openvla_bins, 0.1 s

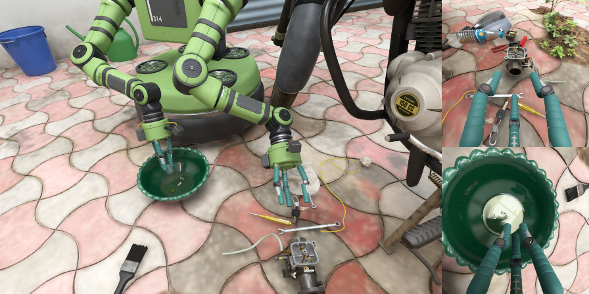R -177 57 780, 19 95 25, -4 26 -96, 18. L 181 136 612, 6 93 -37, -88 -12 -46, 57. Camera 631, -7 -75 -65

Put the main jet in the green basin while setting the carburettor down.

127 122 124 128 128 128 45 128 128 128 128 128 128 143
